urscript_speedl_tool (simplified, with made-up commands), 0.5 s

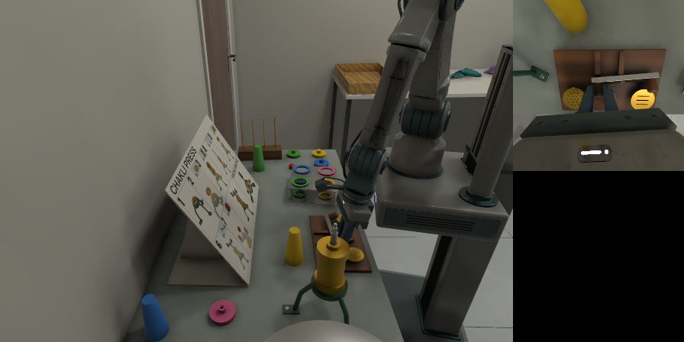R 200 569 639, -14 99 0, -3 0 100, 17. Base. Camera 607, -2 50 87, 100 4 0

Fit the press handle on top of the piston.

speedl(in_tool([0.019, -0.014, -0.090, 0.02, -0.06, -0.17]), a=5)
rq_move(255)
set_base([0.000, 0.000, 0.000])
